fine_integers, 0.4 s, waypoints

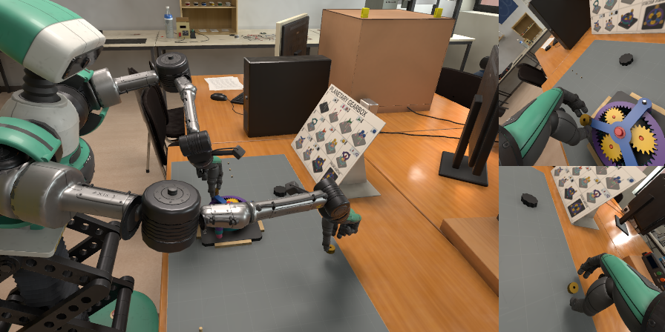R 738 -149 782, 0 0 -100, 71 71 0, 48, tips 15 16 124, 24 78 126, 6 78 125, -10 40 66, -22 39 60. L 454 60 829, 1 0 -100, -29 -96 0, 24, tips 15 -27 124, 24 -66 126, 6 -66 125, -10 -40 66, -21 -39 60. Base. Camera 401 -785 1377, 16 86 -49, 98 -17 2
73781,-14873,78191,-11972,-29000,22,4763,1512,1578,12437,2358,7850,12584,622,7832,12528,-986,4008,6644,-2151,3870,6004,45401,5963,82943,-31080,4557,-127,2397,1465,-2717,12440,2398,-6642,12585,614,-6585,12509,-1010,-4001,6597,-2146,-3888,5964,0,0,0

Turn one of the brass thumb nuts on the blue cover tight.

73775,-14912,78215,-11973,-29000,15,4721,1509,1560,12437,2360,7808,12582,629,7887,12522,-988,4011,6660,-2128,3872,6007,45393,5903,82908,-30865,5792,-83,1932,1564,-3021,12339,2398,-6342,12485,614,-6485,12509,-1016,-3992,6603,-2078,-3908,5906,2,-11,-4
